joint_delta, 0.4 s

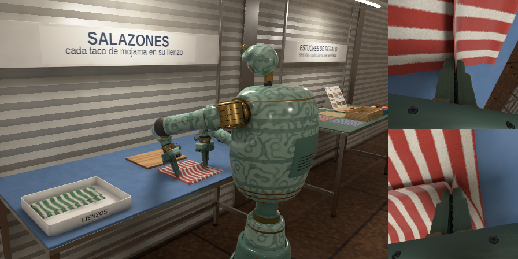R joints 35 -9 -26 82 121 160 137, 446 -42 29, -10 3 -99, 8 -100 -4, 2. L joints 78 23 -101 64 142 -111 -13, 436 172 28, -52 -2 -85, -85 -2 52, 2. Torso joints 403. Base. Camera -756 1182 643, 71 -67 -24, -68 -73 2

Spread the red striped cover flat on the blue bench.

R500514499509502512489523 L499494499489507493499515 B500500500
